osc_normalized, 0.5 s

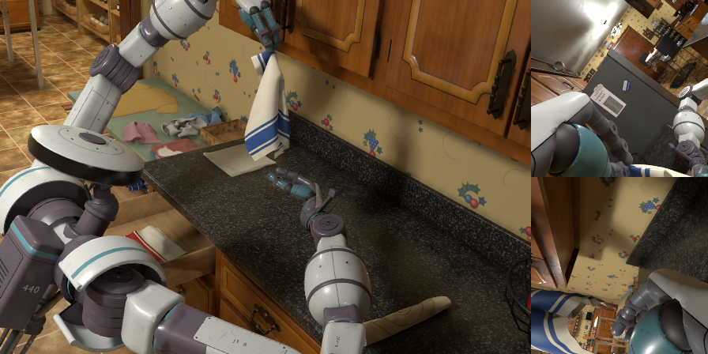R 641 -55 1172, -36 90 23, 87 41 -26, 24, tips 21 36 153, 30 80 155, 6 81 154. L 668 43 1501, 24 -48 -85, 28 87 -41, 0, tips 22 -52 152, 33 -67 155, 7 -53 151. Base. Camera -306 -1171 1957, 55 68 -47, 79 -60 6

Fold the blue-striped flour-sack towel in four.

[0.000, 0.000, 0.000, 0.000, 0.000, 0.000, 0.59, 0.000, 0.000, 0.000, 0.000, 0.000, 0.000, 0.000, 0.000, 0.000, 0.000, 0.000, 0.000, 0.000, 0.000, 0.000, 1.00, 0.000, 0.000, 0.000, 0.000, 0.000, 0.000, 0.000, 0.000, 0.000, 0.000, 0.000, 0.000]
